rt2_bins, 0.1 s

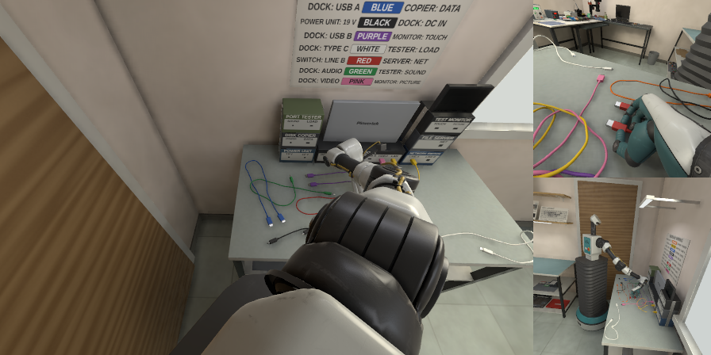R 14 -697 802, -36 -34 -87, -69 73 0, 3, tips 18 33 106, 18 59 108, 6 43 69, -10 40 61, -21 40 55. Base. Head -50 50. Camera 44 -66 1493, 40 -49 -78, -77 -64 1

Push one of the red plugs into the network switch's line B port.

0 128 128 131 128 128 128 255 128 128 128 128 128 127 128 128 128 128 128 128 128 128 127 128 128 128 128 128
